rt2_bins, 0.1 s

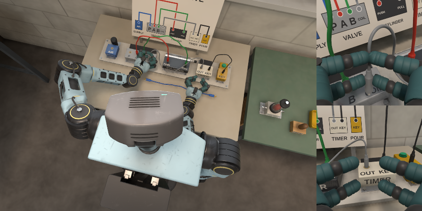R 499 -152 103, 99 -14 -1, -14 -99 0, 23, tips 19 -19 109, 19 20 109, -19 20 109, -19 -20 109. L 566 140 116, 93 -27 -23, -32 -93 -18, 0, tips 19 5 108, 19 -7 109, -19 -12 108, -19 11 109. Base. Camera 1 -36 1136, 27 6 -96, 24 -97 0

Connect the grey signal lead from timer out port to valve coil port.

0 128 128 128 128 128 128 203 128 128 128 128 128 128 128 128 128 128 128 128 131 128 128 123 123 140 255 128 128 128 128 128 128 128 128 128 128 128 128 128 128 128
